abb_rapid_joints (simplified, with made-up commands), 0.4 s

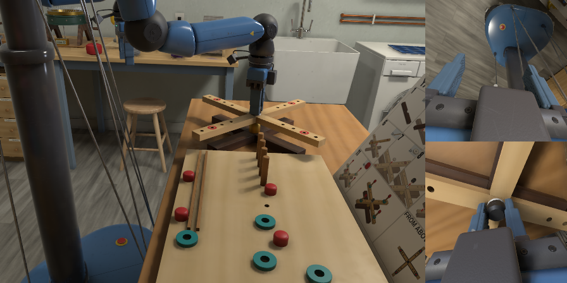R joints -4 4 91 0 -96 48, 460 -186 96, 0 0 -100, -69 -72 0, 29. L joints -7 -46 141 0 -96 7, 164 205 176, 0 0 -100, 0 -100 0, 94. Torso joints 841. Base. Camera -48 -1035 438, 36 83 -42, 92 -39 3
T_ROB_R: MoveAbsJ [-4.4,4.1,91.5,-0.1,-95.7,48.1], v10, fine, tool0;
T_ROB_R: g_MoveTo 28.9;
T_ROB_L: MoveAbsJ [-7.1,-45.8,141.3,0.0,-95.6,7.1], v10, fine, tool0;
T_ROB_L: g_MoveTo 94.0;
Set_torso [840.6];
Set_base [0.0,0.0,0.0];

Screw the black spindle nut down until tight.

T_ROB_R: MoveAbsJ [-4.3,3.9,91.0,0.0,-95.1,94.2], v10, fine, tool0;
T_ROB_R: g_MoveTo 1.5;
T_ROB_L: MoveAbsJ [-7.2,-45.6,141.3,0.0,-95.8,7.2], v10, fine, tool0;
Set_base [0.0,0.2,0.0];
